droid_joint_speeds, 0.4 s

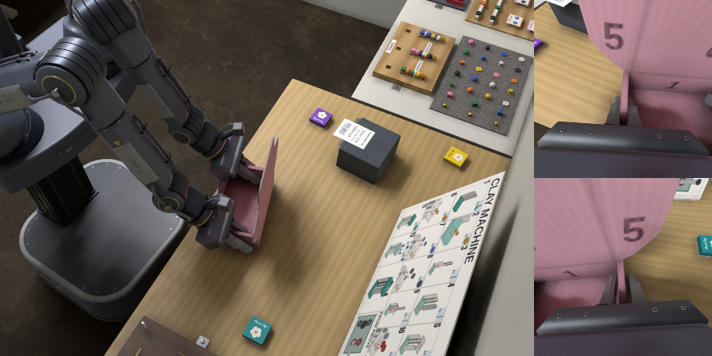R joints -28 72 -25 89 -16 -18 17, 634 -19 805, 65 25 -72, 35 -94 0, 20. L joints -41 74 -37 107 43 -23 5, 551 142 804, 65 25 -72, 36 -93 0, 9. Torso joints 543. Base. Camera 979 -473 1896, -31 47 -83, 84 54 0

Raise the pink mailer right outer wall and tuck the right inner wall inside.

[-0.03, -0.09, -0.01, 0.10, 0.00, -0.01, -0.01, 0.82, 0.00, 0.00, 0.00, 0.00, 0.00, 0.00, 0.00, 1.00, 0.000, 0.000, 0.000, 0.000]
